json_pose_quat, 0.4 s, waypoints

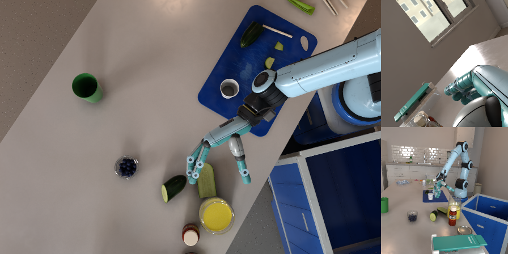R 107 561 169, -92 25 -31, 26 97 0, 114, tips 18 -13 147, 25 124 148, 5 125 149, -15 125 145, -33 123 122. Camera 125 637 1088, 14 -4 -99, -24 -97 0
{"arm": {"position": [0.107, 0.561, 0.169], "rotation": [0.582, -0.106, -0.802, -0.079], "gripper": 0.114, "thumb": [0.018, -0.013, 0.147], "index": [0.025, 0.124, 0.148], "middle": [0.005, 0.125, 0.149], "ring": [-0.015, 0.125, 0.145], "little": [-0.033, 0.123, 0.122]}}

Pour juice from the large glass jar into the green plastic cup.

{"arm": {"position": [0.073, 0.572, 0.145], "rotation": [0.582, -0.106, -0.802, -0.078]}}
